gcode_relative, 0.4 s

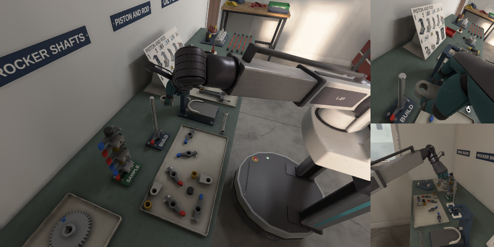R 707 332 265, 35 6 -94, 16 -99 0, 10, tips 15 25 122, 15 66 123, 7 33 70, -8 29 64, -17 31 57. Base. Camera 499 749 624, 22 -66 -72, -93 -36 4

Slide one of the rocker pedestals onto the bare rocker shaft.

G91 G1 X47.5 Y-4.4 Z10.0 A0.0 B0.2 C-7.4 S0.0
